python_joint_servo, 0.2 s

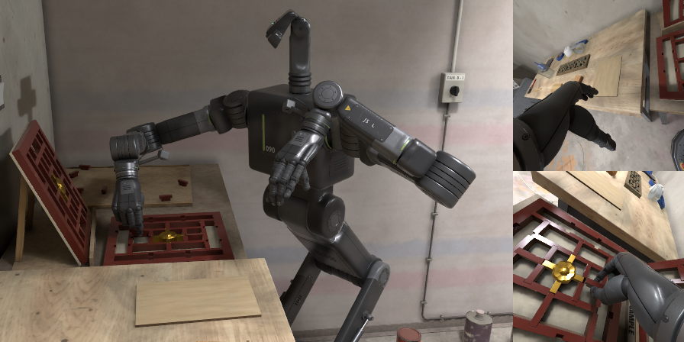R joints 63 49 -60 105 79 -71 1, 461 -156 896, -17 -1 -99, 63 77 -12, 1, tips 16 35 124, 16 56 126, 7 45 63, -10 43 56, -22 42 51. L joints 78 69 -39 142 80 -103 64, 338 255 1081, 0 0 -100, -100 0 0, 96, tips 15 12 123, 21 -106 124, 4 -106 125, -13 -107 122, -28 -104 102. Torso joints 276. Base. Camera 1240 1021 1497, -69 -66 -30, -70 72 2
right.servo_j([1.097, 0.849, -1.044, 1.829, 1.380, -1.231, 0.016])
right.gripper.move(0.001)
right.move_thumb(0.016, 0.035, 0.124)
right.move_index(0.016, 0.056, 0.126)
right.move_middle(0.007, 0.045, 0.063)
right.move_ring(-0.010, 0.043, 0.056)
right.move_little(-0.022, 0.042, 0.051)
left.servo_j([1.354, 1.207, -0.679, 2.474, 1.397, -1.801, 1.110])
left.gripper.move(0.096)
left.move_thumb(0.015, 0.012, 0.123)
left.move_index(0.021, -0.106, 0.124)
left.move_middle(0.004, -0.106, 0.125)
left.move_ring(-0.013, -0.107, 0.122)
left.move_little(-0.028, -0.104, 0.102)
torso.move(0.276)
base.move(0.000, 0.000, 0.000)

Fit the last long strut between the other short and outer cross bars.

right.servo_j([1.086, 0.847, -1.046, 1.826, 1.383, -1.223, 0.011])
right.gripper.move(0.000)
right.move_thumb(0.018, 0.049, 0.120)
right.move_index(0.018, 0.042, 0.121)
right.move_ring(-0.010, 0.042, 0.057)
